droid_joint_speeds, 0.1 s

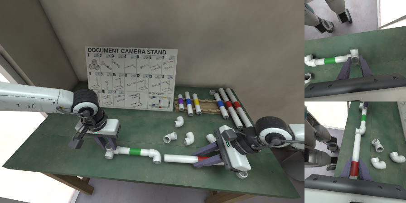R joints 75 89 -104 137 -96 44 -32, 299 -218 47, 14 48 -86, 96 -27 1, 26. L joints 106 28 -124 110 -86 61 -118, 412 122 52, 2 0 -100, 25 97 1, 32. Torso joints 384. Base. Head -10 44. Camera 151 -14 537, 71 -12 -69, -17 -98 0

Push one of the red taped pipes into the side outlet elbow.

[0.09, 0.17, 0.14, 0.07, 0.26, 0.18, -0.15, 1.00, 0.03, -0.02, 0.02, -0.01, 0.05, 0.05, 0.42, 0.83, -0.001, 0.000, 0.000, 0.00, 0.00, 0.00]
